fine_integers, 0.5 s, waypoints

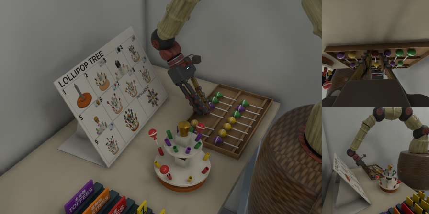R 508 -166 35, -61 -9 -79, 16 -99 -1, 26. Base. Camera -51 712 788, 53 -61 -59, -76 -65 0
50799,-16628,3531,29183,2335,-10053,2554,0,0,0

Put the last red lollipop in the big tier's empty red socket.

49969,-15588,8968,28842,1068,-10716,1995,3,-30,-2
